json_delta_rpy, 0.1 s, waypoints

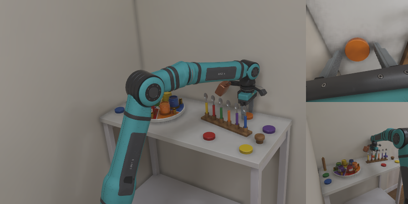R 436 -680 881, 0 0 -100, -75 66 0, 73. Base. Camera -1040 -204 1690, 91 -2 -42, -7 -99 -11

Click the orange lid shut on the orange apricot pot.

{"arm": {"position": {"x": -0.1, "y": 0.2, "z": -6.4}}}
